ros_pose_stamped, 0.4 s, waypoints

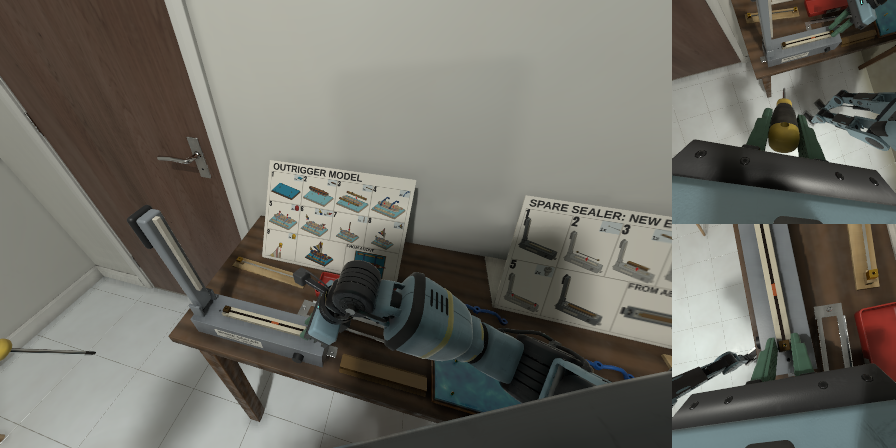R 408 -9 85, 21 43 -88, 90 -43 0, 20. L 316 390 352, 27 -39 -88, -82 -57 0, 33. Base. Head -10 41. Camera 108 -15 642, 74 -14 -66, -18 -98 0
right_pose: {position: {x: 0.4082, y: -0.0094, z: 0.0849}, orientation: {x: -0.819, y: -0.519, z: -0.209, w: 0.129}}
right_gripper: {position: 0.0201}
left_pose: {position: {x: 0.3156, y: 0.3896, z: 0.3523}, orientation: {x: 0.859, y: -0.450, z: 0.217, w: 0.112}}
left_gripper: {position: 0.0327}
base: {forward: 0.0000, left: 0.0000, turn_left: 0.000}
head: {pan: -0.182, tilt: 0.715}

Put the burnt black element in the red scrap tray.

right_pose: {position: {x: 0.4080, y: -0.0095, z: 0.0852}, orientation: {x: -0.821, y: -0.515, z: -0.209, w: 0.129}}
right_gripper: {position: 0.0151}
left_pose: {position: {x: 0.3155, y: 0.3896, z: 0.3526}, orientation: {x: 0.859, y: -0.450, z: 0.217, w: 0.112}}
left_gripper: {position: 0.0000}
base: {forward: -0.0001, left: 0.0001, turn_left: 0.000}
head: {pan: -0.183, tilt: 0.714}
